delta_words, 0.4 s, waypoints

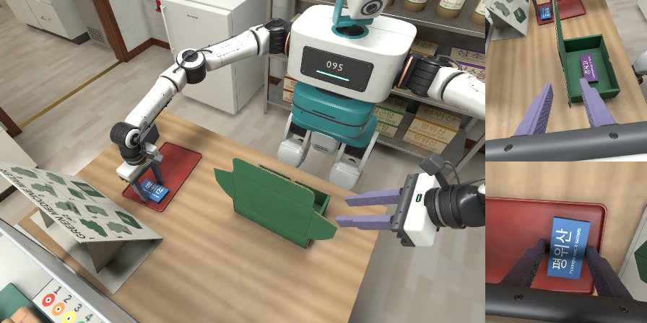R -334 801 541, 0 100 0, -50 0 -86, 69. L 203 544 302, -60 71 37, 53 0 85, 46. Base. Camera 1620, -3 77 63, 100 4 0

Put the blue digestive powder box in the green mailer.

R right 0 tipaway 0 close 22 L right 0
